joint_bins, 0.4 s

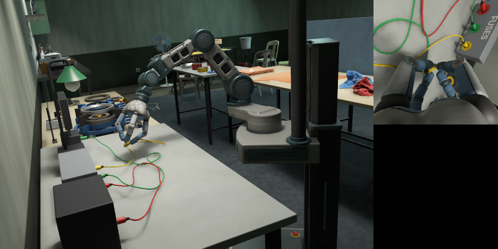R joints 48 -73 28 98 -26 22 21, 591 219 90, 26 56 -79, 87 21 44, 18, tips 0 -21 157, 15 0 154, 0 16 154, -20 0 157. Torso joints 542. Base. Camera 61 1387 502, 23 -93 -29, -97 -21 -10

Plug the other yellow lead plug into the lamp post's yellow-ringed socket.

122 127 136 130 161 84 162 0 128 130 127 125 128 127 128 125 127 131 128 126 128 128 128 128
